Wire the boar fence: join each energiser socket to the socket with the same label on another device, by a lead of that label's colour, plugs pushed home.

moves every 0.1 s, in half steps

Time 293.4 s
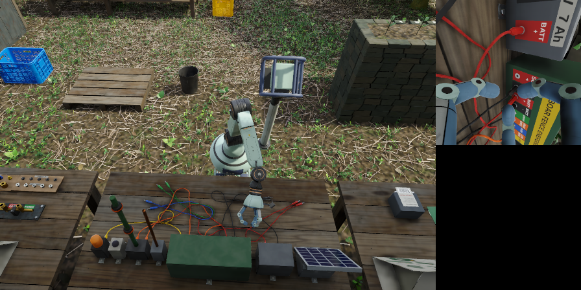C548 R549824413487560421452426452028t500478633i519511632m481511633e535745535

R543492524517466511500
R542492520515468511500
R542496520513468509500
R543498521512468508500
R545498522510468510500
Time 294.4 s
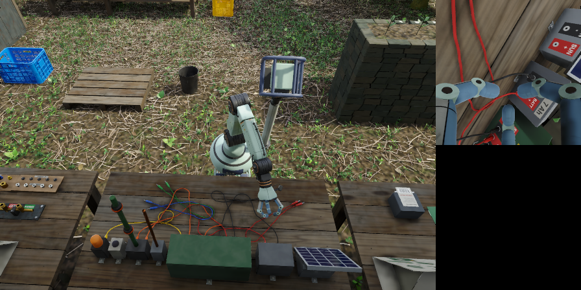C548 R574823427521575437504435424028t500478633i519511632m481511633e534743542

R556508525511460502500
R560510526514458499500
R563512526518456498500
R565514527520452496500
R562518524524450495500
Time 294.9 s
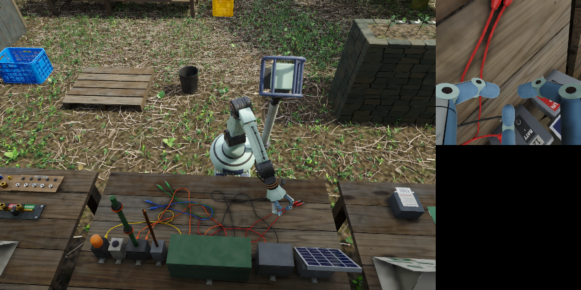C548 R591826435542583463536447423028t500478633i519511632m481511633e536744537

R558520523527452495500
R552522518528452496500
R547522517530454497500
R539524511528460499500
R533524511527464500500
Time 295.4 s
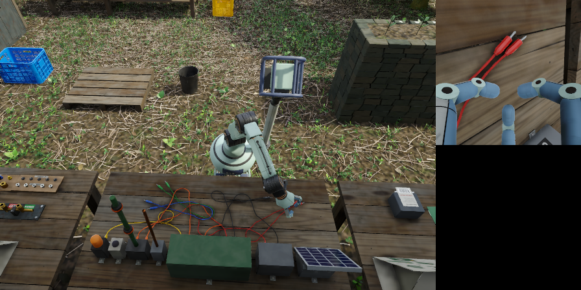C548 R604832442550586505565466432028t500478633i519511632m481511633e542754519

R527526509521470501500
R524526509517476502500
R520524508511484502500
R514520505504492501500
R506512503
